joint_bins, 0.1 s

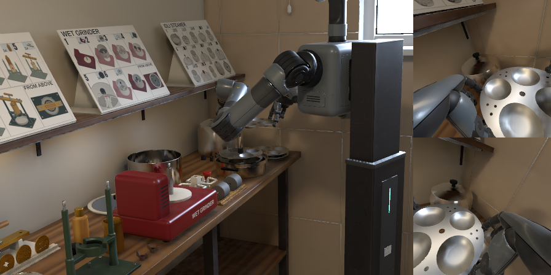R joints 9 36 -41 134 -4 -100 100, 473 -139 989, 20 27 -94, 73 -68 -4, 43, tips 14 3 124, 28 90 125, 6 35 76, -13 40 67. L joints 33 35 -41 111 42 -68 45, 566 14 989, -14 -31 -94, -94 34 3, 43, tips 14 -3 123, 27 -90 125, 6 -35 77, -13 -40 67. Torso joints 729. Base. Camera -1095 1672 1473, 72 -65 -22, -68 -74 -4

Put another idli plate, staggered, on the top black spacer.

136 118 116 124 121 118 134 113 128 128 128 128 128 128 128 128 128 128 128 128 119 139 136 138 134 128 124 112 128 128 128 128 128 128 128 128 128 128 128 128 128 128 128 128
